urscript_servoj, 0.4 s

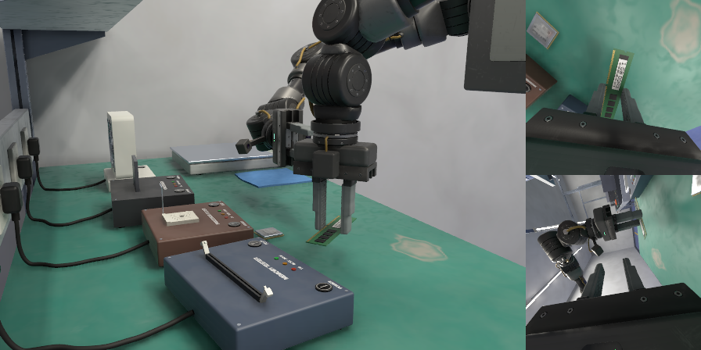R joints 66 43 -100 85 11 48 -23, 550 -105 150, -1 100 0, 0 0 -100, 34. L joints 97 0 -125 68 -59 20 21, 602 77 63, 0 0 -100, -64 77 0, 29. Torso joints 781. Camera 945 666 294, -36 -91 -23, -93 37 -1
servoj([1.1450, 0.7445, -1.7443, 1.4773, 0.1875, 0.8414, -0.4087]) # right
rq_move(176) # right
servoj([1.6985, -0.0032, -2.1885, 1.1827, -1.0355, 0.3413, 0.3591]) # left
rq_move(188) # left
set_torso([0.781])

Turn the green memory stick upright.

servoj([1.1458, 0.7446, -1.7445, 1.4768, 0.1867, 0.8414, -0.4085]) # right
rq_move(185) # right
servoj([1.8006, 0.0698, -2.2331, 1.3620, -0.9859, 0.3591, -0.1013]) # left
rq_move(209) # left
